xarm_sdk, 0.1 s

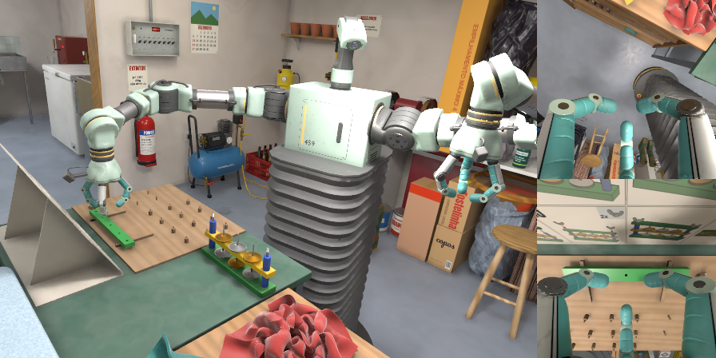R 569 -425 903, 0 0 -100, -68 -73 0, 53, tips 0 -34 135, 30 17 136, -30 17 136. L 323 421 1119, 0 0 -100, 64 -77 0, 31, tips 0 23 132, 20 -12 133, -20 -12 133. Base. Camera 1163 464 1410, -80 -49 -36, -54 84 8
right.set_servo_cartesian([568.7, -425.1, 902.6, 179.9, 0.0, -43.1])
right.set_gripper_position(318)
right.move_thumb(0.0, -34.5, 134.5)
right.move_index(30.2, 17.0, 135.6)
right.move_middle(-29.9, 17.2, 136.1)
left.set_servo_cartesian([323.3, 420.6, 1118.5, -179.8, -0.1, 39.7])
left.set_gripper_position(183)
left.move_thumb(0.0, 23.2, 132.4)
left.move_index(20.3, -11.6, 133.1)
left.move_middle(-20.3, -11.6, 133.1)
base.move(0.0, 0.0, 0.0)

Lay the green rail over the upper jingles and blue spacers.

right.set_servo_cartesian([569.4, -424.1, 866.3, 179.9, 0.0, -43.1])
right.set_gripper_position(320)
right.move_index(30.5, 17.0, 135.7)
right.move_middle(-30.2, 17.3, 136.2)
left.set_servo_cartesian([323.5, 420.5, 1118.5, -179.8, -0.1, 39.7])
left.set_gripper_position(184)
left.move_thumb(0.0, 23.0, 132.3)
left.move_middle(-20.3, -11.6, 133.2)
base.move(0.0, 0.1, 0.0)
